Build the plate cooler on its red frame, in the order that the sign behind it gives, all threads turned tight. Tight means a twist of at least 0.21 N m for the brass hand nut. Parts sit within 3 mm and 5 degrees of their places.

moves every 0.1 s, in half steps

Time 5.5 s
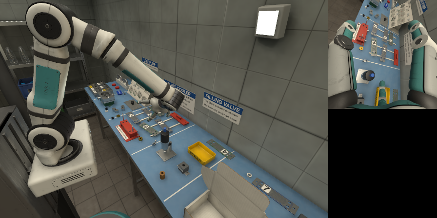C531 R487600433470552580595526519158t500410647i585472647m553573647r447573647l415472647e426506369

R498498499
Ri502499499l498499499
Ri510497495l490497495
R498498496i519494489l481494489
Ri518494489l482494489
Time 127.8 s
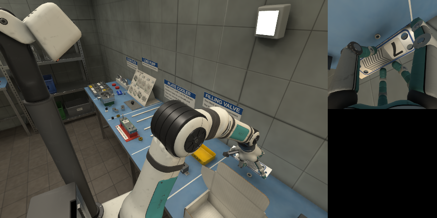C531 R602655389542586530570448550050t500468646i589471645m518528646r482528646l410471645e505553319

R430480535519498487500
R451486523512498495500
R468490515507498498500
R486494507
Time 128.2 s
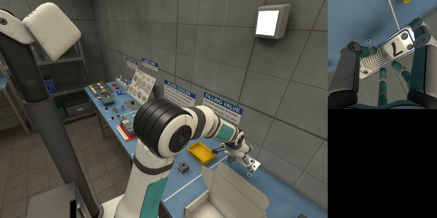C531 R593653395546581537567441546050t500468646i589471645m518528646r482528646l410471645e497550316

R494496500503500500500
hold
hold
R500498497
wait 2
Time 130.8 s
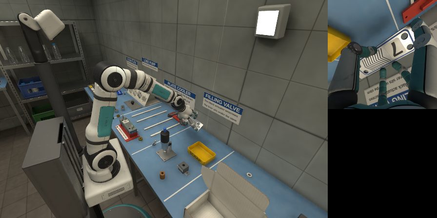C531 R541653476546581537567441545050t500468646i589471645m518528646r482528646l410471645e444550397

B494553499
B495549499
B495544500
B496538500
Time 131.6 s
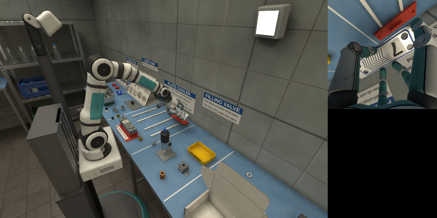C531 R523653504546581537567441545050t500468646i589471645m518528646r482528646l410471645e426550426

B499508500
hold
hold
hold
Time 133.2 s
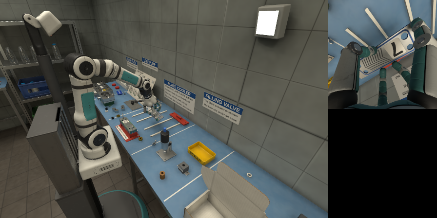C531 R476654503519595524580470552050t500468646i589471645m518528646r482528646l410471645e409546417

R386504492480500523500
R386506492479500521500
R386510492479500519500
R389514492480500514500
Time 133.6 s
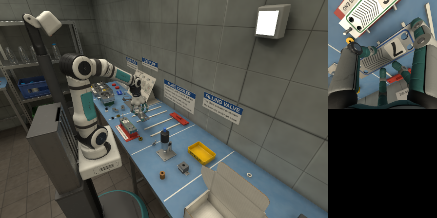C531 R454655502507599511583488555050t500468646i589471645m518528646r482528646l410471645e407546415

R400518493482500511500
R416520494487500510500
R444522494492500506500
R471520497496500505500
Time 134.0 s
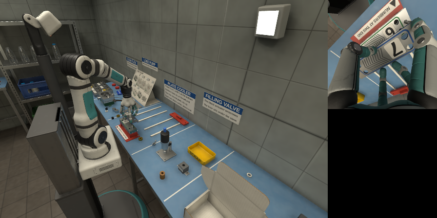C531 R434659500500600500583500555050t500468646i589471645m518528646r482528646l410471645e407546417

R491512498
R498502499
hold
hold
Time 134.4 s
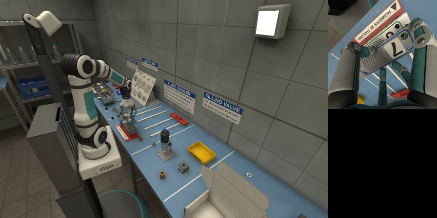C531 R432662500499600499583502555050t500468646i589471645m518528646r482528646l410471645e407546418

R490498497500498500500
R481500494500496500500
R485502495
hold
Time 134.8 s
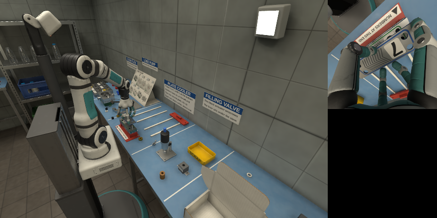C531 R430662500499600499582502557050t500468646i589471645m518528646r482528646l410471645e407546417

R500502497
hold
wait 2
R501500498
R503502500
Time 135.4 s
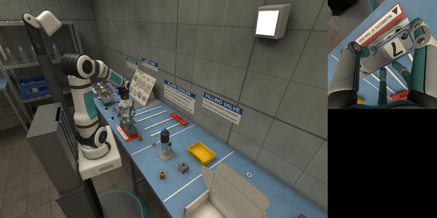C531 R430663500499600499582502557050t500468646i589471645m518528646r482528646l410471645e407546417

R501506498
R501508498
R500510497
R500514497
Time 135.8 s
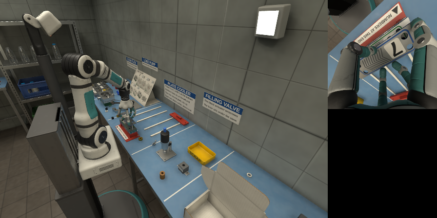C531 R430665500499600499582502557050t500468646i589471645m518528646r482528646l410471645e407546419

R500520497
R501524498
R501524498
R500524497
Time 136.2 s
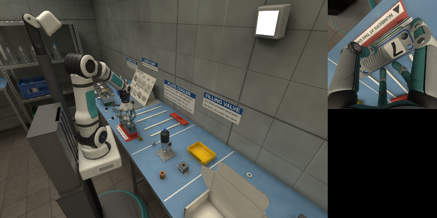C531 R430670500499600499582502557050t500468646i589471645m517528646r482528646l410471645e408546422

R500526497
R500536497
R500540497t500507499i501500500m500496500r500496500l499500500
R501536498498500499500t500502500i501499500m501498500r499498500l498499499
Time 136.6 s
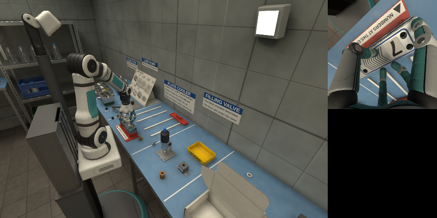C531 R430674500498600499582502557042t500475643i590471645m516526645r483526645l410471645e409547425

R498510496t500494502i501500500m500501500r500501500l499500500
Rt500493501i499500500m500503500r500503500l501500500
Rt500493501
Rt500494501m501502500r499502500
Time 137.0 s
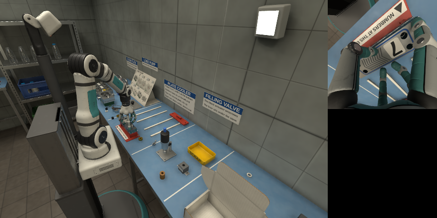C531 R430676500499600498582502557047t500470644i590471645m517527645r483527645l410471645e409547426

Rm501502500r499502500
Rt500494501m502503500r498503500
Rt500488502i508498496m506506501r495506501l492498496
Rt500485502i515495491m507506501r494506501l487496492
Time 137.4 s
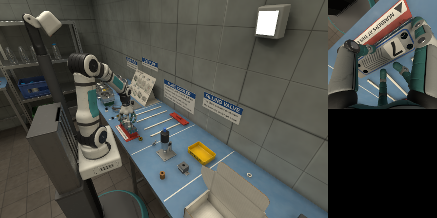C531 R430676500499600498582502557060t500460646i593470643m520532645r480532645l407470643e409547426

Rt500490501m506505501r494505501l487496492
Rt500497501i512496492m504503501l487496491
Ri509497493r497502501
Rt500502500i507498494l493497494
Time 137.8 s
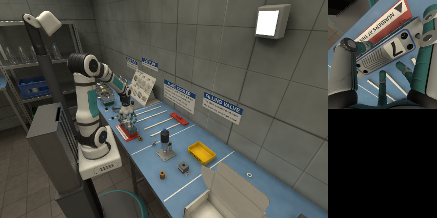C531 R430676500499600498582502557072t500455647i608465633m525535646r475535646l393465634e409547426

Ri506498495m501501500l494498495
hold
hold
R501484498
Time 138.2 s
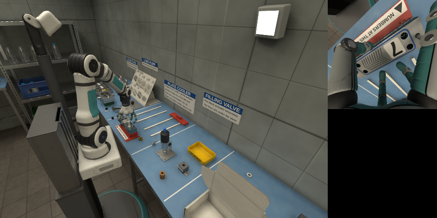C531 R430676500499600498582502557073t500456646i613463629m526536646r474536647l388464630e409547426

R501468498l499500499
R500454497
R500448497
R498442499
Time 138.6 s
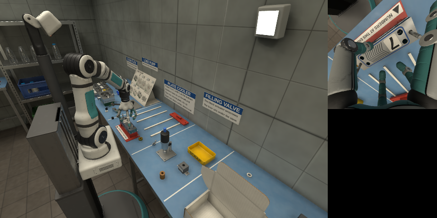C531 R430666500499600498582502557073t500456646i613463629m526536646r474536647l387464629e408546420

R507438501t500501500m500499500r501498500
R541438511507500498500t500505500m497496500r503495500
R580444526516500493500t500508500m495493500r505493500
R603462533526502488500t500510500m494491500r506491500
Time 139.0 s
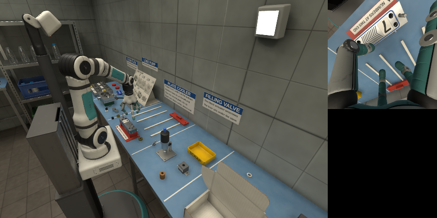C531 R438655503501600504582497557064t500460646i613463629m524533646r477532647l387464629e407546415

R610478534534502482500t500511500m493491500r507491500
R610488534539500476500t500511500m493490500r507490500
R610494534539502473500t500501500m499499500r501498499
R612498535535502472500t500504499i498501502m498496499r503496498l502500502
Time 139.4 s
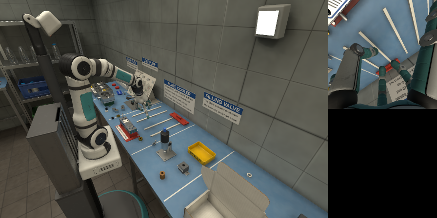C531 R465651513518593533580467550042t500471646i613463629m517524647r483523646l387464629e407546415

R615502538526502472500t500502500i499500500m499498500r502498500l500499500
R616504539514504480500t500504500i500500499m497496500r502497500
R618508541501504490500t500503501i501500499r502498501l499500499
R620512542487502502500t500502499m499498499r501498499l500501500
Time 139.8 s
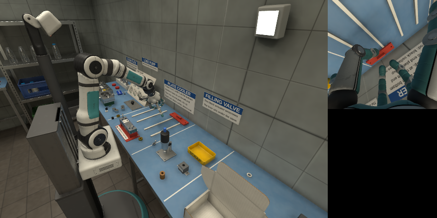C531 R491652522528588538576455547035t500475647i613464629m515521646r485520647l387463629e416547425

R617514542478502510500t500506498i499500502m497496498r503495498l504502504
R605516537473502516500t500501500i500500501m500499500r500499500l499500500
R590518533472502518500t500503499i498500501m498498499r502498499l501500501
R580522529473502519500t500505498i496501503m497496498r503497498l505501504
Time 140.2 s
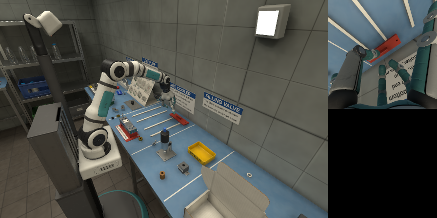C531 R512656529517597518581476553029t500478645i610464631m514519645r487518645l388464630e435558445

R573526526479500519500t500499501i501500499m501501501r500501501l499499499
R567528523481500516500t500497502m501502502r498502502l498499498
R563534522483500514500i504499496
R557550520485502514500i504499496
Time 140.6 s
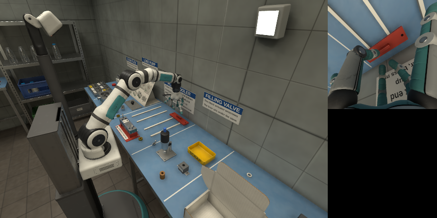C531 R525663534505600505583493555031t500477646i609465632m514519647r486518647l388463630e452576459

R545560515491502511500
R525548508496500505500r500501500
R509528502
hold
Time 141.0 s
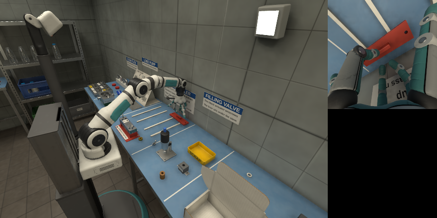C531 R531674536500600500584500555032t500476647i609465633m514520647r486519647l387463629e460590465

R500500497500500500500
hold
hold
R498514499
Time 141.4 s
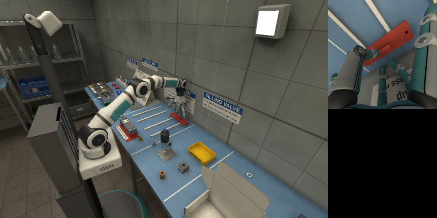C531 R531674536500600500584500555032t500476647i609465633m514520647r486519647l387463629e460591466

R499530502500498497500
R499538502
R500538500
R500536497
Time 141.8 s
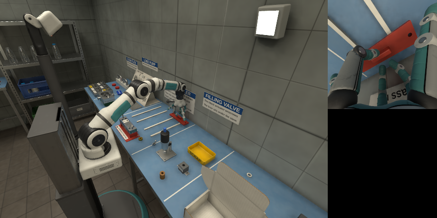C531 R532683537501600500583500555032t500476647i609465633m514520647r486519647l387463629e461594467

R500534497
R500526497
R500518497
hold
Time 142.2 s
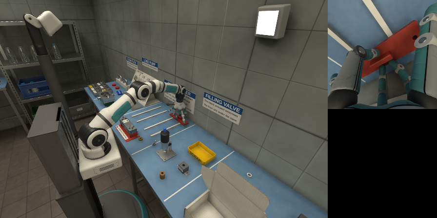C531 R532688537501600500583500555032t500476647i609465633m514520647r486519647l387463629e462596468

R497500497
hold
hold
R498498496502500501500
Rt500502500m499498500r501498500
